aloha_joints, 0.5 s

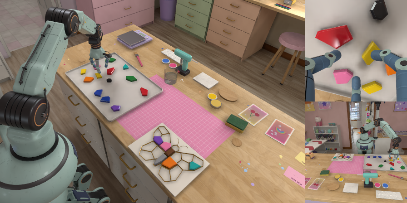R joints -40 54 69 -7 52 -128, 463 406 50, 0 -1 -100, -99 14 0, 61, tips 0 -39 147, 34 19 147, -33 19 146. Torso joints 270. Base. Camera -37 -645 891, 47 52 -71, 75 -66 2
[-0.693, 0.941, 1.196, -0.122, 0.900, -2.240, 0.43, 0.000, -0.039, 0.147, 0.034, 0.019, 0.147, -0.033, 0.019, 0.146, 0.270, 0.000, 0.000, 0.000]

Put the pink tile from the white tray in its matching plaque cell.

[-0.759, 1.127, 0.837, -0.105, 1.075, -2.504, 0.43, 0.000, -0.039, 0.147, 0.034, 0.020, 0.147, -0.033, 0.019, 0.146, 0.270, 0.000, 0.000, 0.000]
